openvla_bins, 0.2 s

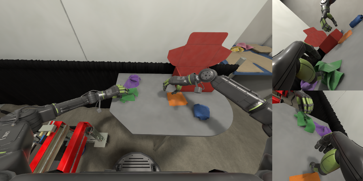R 219 3 605, -16 59 79, -86 -48 19, 40, tips 15 20 124, 22 74 125, 4 74 125, -13 75 122, -28 76 109. L -87 28 676, 67 13 73, -66 56 50, 34, tips 15 -23 124, 21 -72 125, 4 -73 125, -13 -70 122, -28 -72 109. Base. Head 0 48. Camera 1360, 0 -67 -74

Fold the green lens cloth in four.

128 128 128 128 128 128 106 128 128 128 128 128 128 128 128 128 128 128 128 128 128 128 127 128 128 128 128 128 70 128 129 129 128 130 128 128 132 128 128 130 128 128 130 128 128 128 128 128 128
